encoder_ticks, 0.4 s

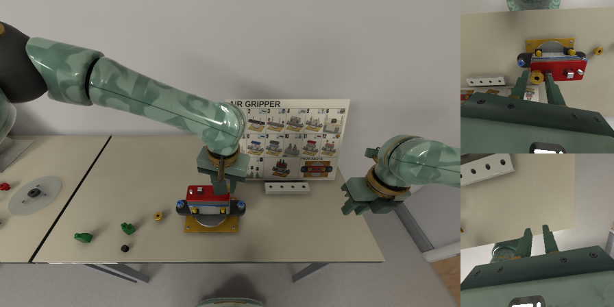R joints 89 75 -102 130 104 -92 83, 338 -321 142, 0 0 -100, 1 -100 0, 23. L joints 110 11 -115 106 120 -77 96, 387 15 179, 0 1 -100, 26 96 1, 35. Torso joints 378. Base. Head 0 48. Camera 131 0 594, 67 0 -74, 0 -100 0
3056,2905,890,3523,3234,999,2992,23,3298,2176,736,3257,3415,1172,3145,35,378,0,0,2048,2048,2594

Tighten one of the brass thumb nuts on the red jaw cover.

3056,2905,890,3523,3234,999,2992,23,3296,2176,737,3255,3417,1171,3144,0,378,0,0,2048,2048,2594
